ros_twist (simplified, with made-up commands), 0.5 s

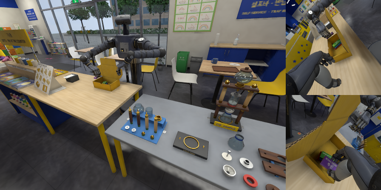R 498 -147 907, 0 0 -100, -23 97 1, 28, tips 15 24 124, 21 67 125, 4 67 125, -12 66 122, -28 63 109. L 463 200 964, 0 0 -100, -21 98 0, 60, tips 15 -9 124, 21 -84 126, 4 -85 125, -13 -85 121, -28 -87 109. Base. Camera 1393 918 1394, -76 -41 -51, -46 89 -4

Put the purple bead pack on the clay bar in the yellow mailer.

right_twist: {linear: {x: -0.031, y: 0.114, z: -0.090}, angular: {x: -0.01, y: 0.00, z: 0.22}}
right_gripper: {position: 0.013}
right_thumb: {thumb_x: 0.000, thumb_y: 0.000, thumb_z: 0.000}
right_index: {index_x: 0.000, index_y: 0.000, index_z: 0.000}
right_middle: {middle_x: 0.000, middle_y: 0.000, middle_z: 0.000}
right_ring: {ring_x: 0.000, ring_y: 0.000, ring_z: 0.000}
right_little: {little_x: 0.000, little_y: 0.000, little_z: 0.000}
left_twist: {linear: {x: 0.000, y: 0.000, z: 0.000}, angular: {x: 0.00, y: 0.00, z: 0.00}}
left_gripper: {position: 0.060}
left_thumb: {thumb_x: 0.000, thumb_y: 0.000, thumb_z: 0.000}
left_index: {index_x: 0.000, index_y: 0.000, index_z: 0.000}
left_middle: {middle_x: 0.000, middle_y: 0.000, middle_z: 0.000}
left_ring: {ring_x: 0.000, ring_y: 0.000, ring_z: 0.000}
left_little: {little_x: 0.000, little_y: 0.000, little_z: 0.000}
cmd_vel: {linear: {x: 0.000, y: 0.000}, angular: {z: 0.000}}
